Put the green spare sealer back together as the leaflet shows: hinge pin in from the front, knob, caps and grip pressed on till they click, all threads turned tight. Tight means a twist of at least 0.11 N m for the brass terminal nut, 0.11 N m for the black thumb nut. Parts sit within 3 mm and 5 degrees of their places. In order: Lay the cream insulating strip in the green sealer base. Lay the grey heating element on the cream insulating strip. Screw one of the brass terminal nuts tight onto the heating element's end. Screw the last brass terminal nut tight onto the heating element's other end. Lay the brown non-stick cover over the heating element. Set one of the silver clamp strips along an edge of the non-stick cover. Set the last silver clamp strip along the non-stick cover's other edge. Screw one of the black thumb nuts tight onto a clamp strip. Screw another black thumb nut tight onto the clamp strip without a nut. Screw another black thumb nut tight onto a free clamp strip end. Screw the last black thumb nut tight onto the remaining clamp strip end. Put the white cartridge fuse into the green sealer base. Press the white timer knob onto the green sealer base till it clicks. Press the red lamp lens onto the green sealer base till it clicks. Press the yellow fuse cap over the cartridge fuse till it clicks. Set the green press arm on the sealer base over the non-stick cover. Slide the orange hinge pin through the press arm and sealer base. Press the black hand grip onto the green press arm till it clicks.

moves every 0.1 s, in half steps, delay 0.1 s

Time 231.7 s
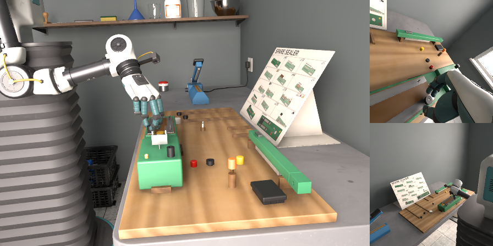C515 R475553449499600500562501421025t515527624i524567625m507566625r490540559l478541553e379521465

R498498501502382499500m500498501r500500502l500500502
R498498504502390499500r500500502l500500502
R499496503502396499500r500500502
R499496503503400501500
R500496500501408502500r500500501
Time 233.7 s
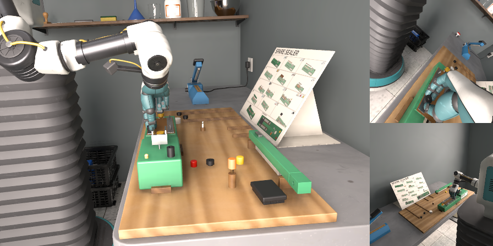C515 R475553449500600500489500599010t514533624i524560625m506556625r490540564l479539558e403503432

R494496502502598499500i497483493r500500497
R495496503502596499500l500500498
R495498503500590500500r500500497l500500498
R496496505500588500500
R496496505500588500500t508529487r500501497l500501498
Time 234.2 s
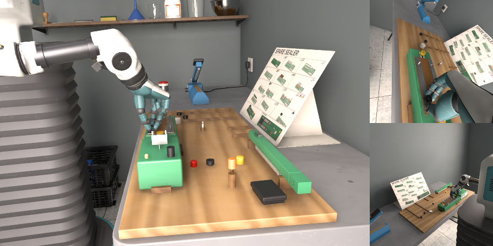C515 R475553448499600500565500576008t512534623i524559625m506556625r490539560l479539554e382501421

R496496505499592498500
R497496507499596498500
R497496507500602500500r500501499l500501499
R500496507500608500500
R500496507500616500500
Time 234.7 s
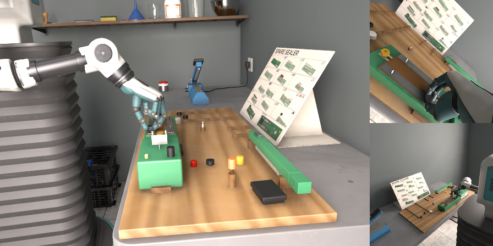C515 R475553448500600500600500505008t513534623i524559625m506555625r490540557l479541552e371513437

R500496507498622501500t508529487i497483493r499501499l500501499
R502496506498626501500
R505496507498626501500t508527489i497484494m499489494
R505496507498626501500t504513496i497493498m500495498
R506496505497622499500t500499500i499501500m500501500r501499501l500499501
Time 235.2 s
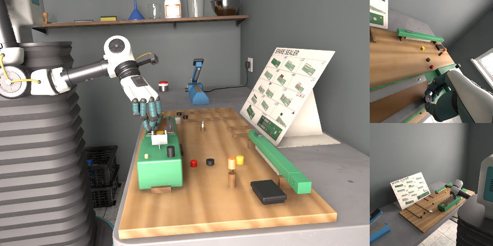C515 R474553448499600501555501416007t513534624i525559625m506554624r490542556l478542551e382521469

R505494504497558499500t500497500i499503500m501503500
R505492504500464500500t500496500i500505500m500504500
R502492503500400500500t502494500i500507500m500509500r500500502l500500501
R501492502499376498500t503494500i500505500m500509500r499501504l500500501
R498496501499374498500t502498501i499502500m501509500r499500505l501498505
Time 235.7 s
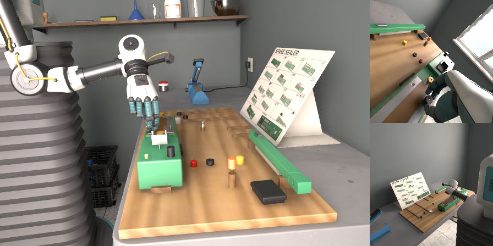C515 R475553449499600500540501409018t513529624i524564626m506561625r491540558l478541552e386521472

R498496501502376499500m501503500l501498505
R498496501502380499500m500499500l500499503
R499496503502386499500r500500502l500500502
R498498504502390499500r500500502l500500502
R499498503503396501500
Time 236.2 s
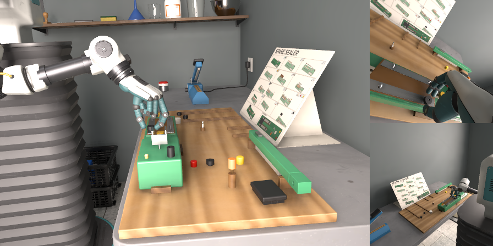C515 R475553448500600499600500491024t514527625i523566626m506567625r490540563l478540557e372516443

R498496501503404501500r500500502
R501496502503408501500l501500501
R501496502503412501500
R501496502503414501500
R500498500501414502500
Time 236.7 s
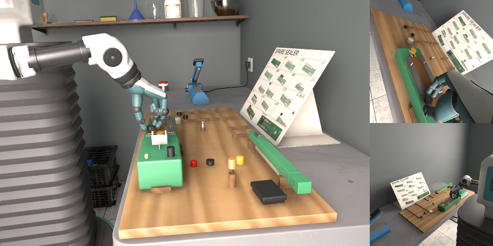C515 R475553449500600499573501568024t515527625i523566626m506566625r490540566l479539559e380502422

R500500500500408500500t500503500i500498500m500499500
R501500502503402501500t500506500i500495500m500496500
R499500503501396502500t500506500i500495500
R501496504501420502500t500506500i500494500m500495500
R498494504501458502500i500499499m500495500
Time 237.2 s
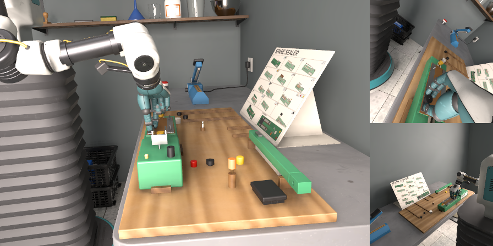C515 R475553448501600500500500600016t515532625i523563626m506563625r490541566l479539559e399502430

R497496502t500501499
Ri500500499m500495500
Rt500505499i500499500m501500500
R498496501498510501500t502518495i499493499m500495498r500500499l500500499
R498498501498546501500t503529489i498488496m499490494r500500497l500500497
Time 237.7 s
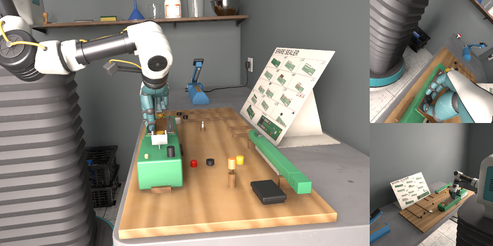C515 R475553449500600501481499598014t515531625i524562625m506558626r490541566l479539559e405503434

R498498501498582501500t503526490
R496496501500598500500t504528488i498488495m499489494r500500497
R495496503502598499500t505530487i498486495m500488494r500500497l501501498
R496496505501594497500t507532486i497484494m500487494l501501498
R497496507501590497500t508531486r500500497l501501498
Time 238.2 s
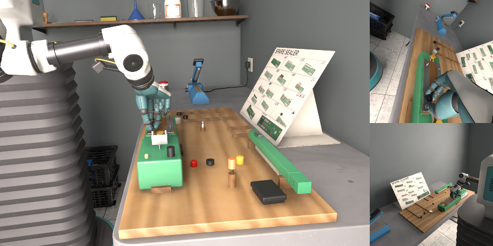C515 R475554448499600500543501590008t512536624i524561625m505557624r490540562l479540556e388501423

R497496507500586500500r500501497l500500498
R500496507500588500500t509531486l500500498
R500496507499592498500
R500496507499598498500t510532485r500501498l500501498
R502496506499604498500
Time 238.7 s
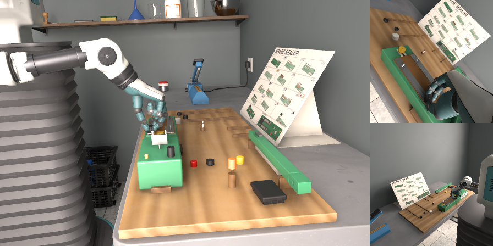C515 R474553448499600500594501534007t512536624i524560625m505557624r490541558l479540553e373508428

R502496506500610500500
R503496505500618500500m500489494r500501499l500501499
R503496505498622501500
R505496507498626501500
R506496505497626502500t507525490i498487495m500492496
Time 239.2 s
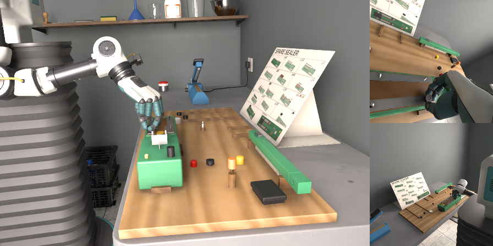C515 R474554448500600502587501451007t513536624i524561625m505556624r490542557l478542551e375521460

R507496503497628502500t502509498i499496499m500497499
R507494503497610499500t500499500i500501500m500501500
R505492504497530499500t500497500i500504500m500503500
R504492502498440501500t501496499i500506500m500504499
R500492500500386500500t504493499i500508500m501507499r500498504l500500503
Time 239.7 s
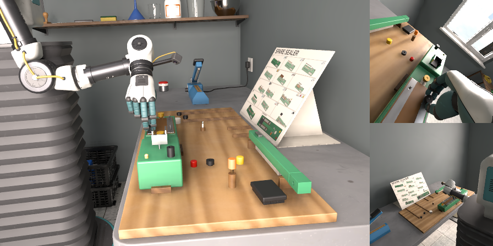C515 R474553449500600501509500400013t511533625i524562625m505559625r490543556l478542551e393519476

R500492500499374498500t504493499i500502500m501507500r500499504l501498505
R497496502499372498500t504495500m501505501r500497505l501497505
R498496501500374500500t501499500m500501501r500499505l501498504
R498496501500378500500t500502501r500499505l500500503
R499496503502384499500l500500503
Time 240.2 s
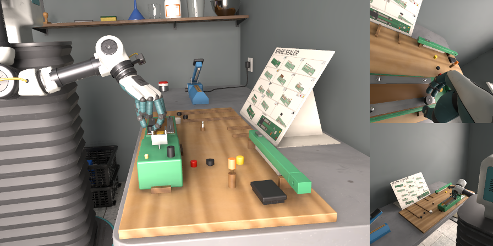C515 R475553449499600500590501457026t516525624i524566625m506567625r490540562l479539556e374520455

R499498503502394499500
R499496503502398499500r500500501
R498498501503404501500
R500496500503408501500
R500496500503412501500
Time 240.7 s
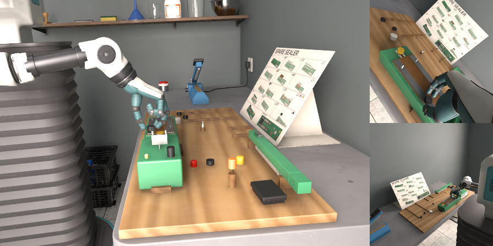C515 R474553449500600499588500547023t515528625i524566625m506566625r490540566l479539559e375506426

R501496502500412500500
R501498502500410500500
R501502502501406502500t500506499i500496500m500496500
R501500502501400502500
R501498502501400502500t500505500i500496500m500495500
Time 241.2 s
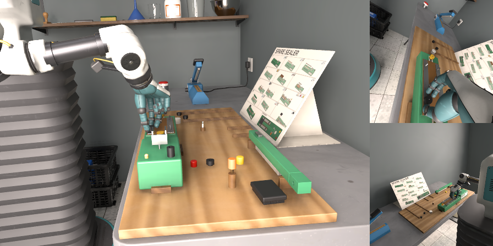C515 R475553448500600499530501595022t515528625i524565625m506565625r490540566l479539559e391502424

R499494503501430502500t500503500i500496500m500495500
R498494504501468502500t500498500i500501500
R497496502i500501500m500495500
Rt499501500i500499500m501500500
Rt500513497i499494499m500496498r500501499
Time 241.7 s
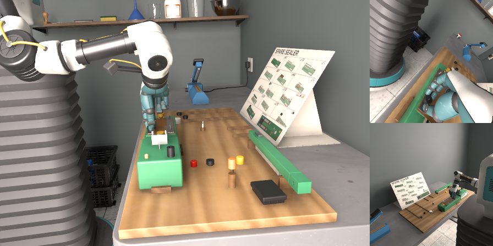C515 R475553449500600500482500598015t516530624i524563625m506559625r490540566l479539559e404503434

R497498499498518501500t501518495i499491498m500494497r500500497l500500497
R497498499498558501500t501516495m499493497l501500497
R498498501500590500500t501518494i499492497m499492496r500500497
R497496502502600499500t502520492i498490496m499490495r500500497l501501498
R497496502501596497500t503523491i497489496m500489495l500500498
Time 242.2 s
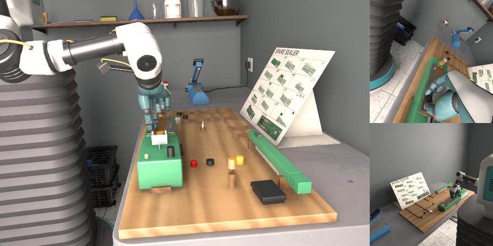C515 R475553448499600499516501599010t515534624i524560625m506558625r490540563l479539556e396502427

R498496504499590498500t504525489i497488495m500488494r500500497l500500498
R499496506500588500500t505528488i497486495m500487493r500500497l500500498
R499496506500586500500t505529487i497485494m499486493l500501498
R501496504499588498500r500501498l500501498
R501496504499592498500l500501498
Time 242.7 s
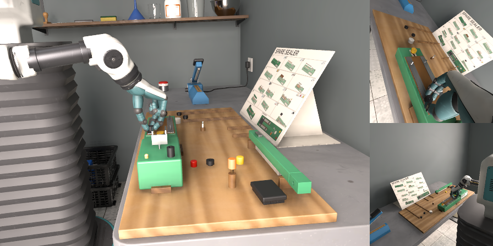C515 R474553448499600500582501558009t514534624i524559625m505557624r491540559l479540553e377503423

R501496504499600498500
R502496503497606499500t505529487r499501499l500501499
R502496503498612501500
R502496503498620501500
R502496503498626501500i498485494m501488494r500501499
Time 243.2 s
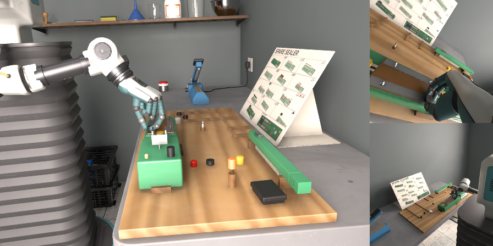C515 R474553449500600501597500475008t515534624i523560625m504556624r490541557l478541551e372518448

R502496503497626502500
R504496502497628502500t503519493i499491496m501493496
R504496502497626502500t500503499i499499499m500499499r500499500
R502494503497590502500t500498500i499502500m499501500
R501492502498500501500t501497500i500505501m499503500
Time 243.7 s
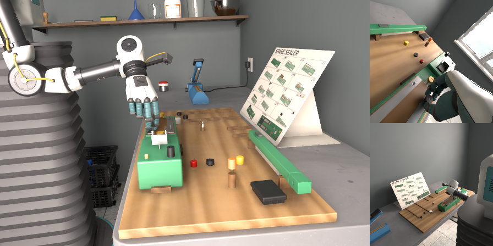C515 R475554449501600501522501402010t514534624i524559624m504557624r490542556l478542551e389520474

R498492501498420501500t502494500i500506501m500505500r500500502l500499501
R496492501500382500500t502495500m502507500r500499504l500500503
R496494501500374500500i500502500m502507500l500499503
R498496501500372500500t500499500m502503500r500499506l501498506
R499498503500376500500
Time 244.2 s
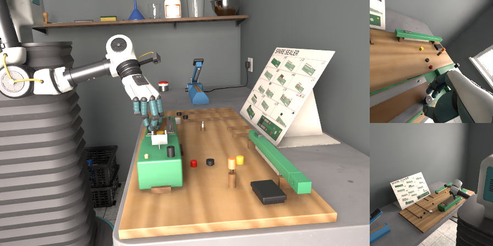C515 R475553449500600500569501428023t515527624i524566625m505565625r490540560l478541554e379521465

R499498503500382500500r500500504l500500503
R499498503502390499500l500500502
R499496503502394499500r500500502
R498496501502398499500
R500498500503404501500
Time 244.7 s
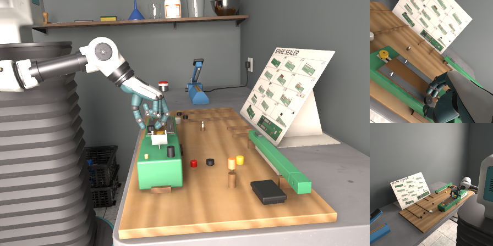C515 R475553449500600499598500520024t515527624i524565625m506566625r490540565l478539559e372511433

R502496499501412502500
R502496499501416502500
R501498502501412502500
R501500502503408501500
R501500502503404501500t500504500i500496500m500496500
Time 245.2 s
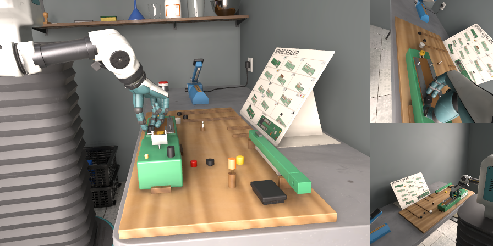C515 R475553448500600499555501583024t515527624i524565625m506566625r490540566l479539559e384501422

R500498500501398502500
R499496503501406502500i500496500
R501494504501440502500t500503500m500496500
Rt500503501i500501500m500496501
Rt500499500i500501500
